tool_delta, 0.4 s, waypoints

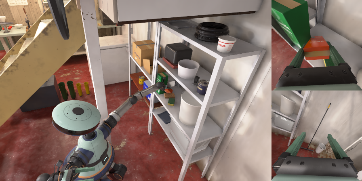R -216 854 440, 98 7 18, 19 -42 -89, 80. L 333 1005 1440, 44 59 68, 88 -14 -46, 69. Camera 1938, 1 59 81, 100 -1 0

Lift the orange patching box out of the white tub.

R500500500 L483463468492497505491
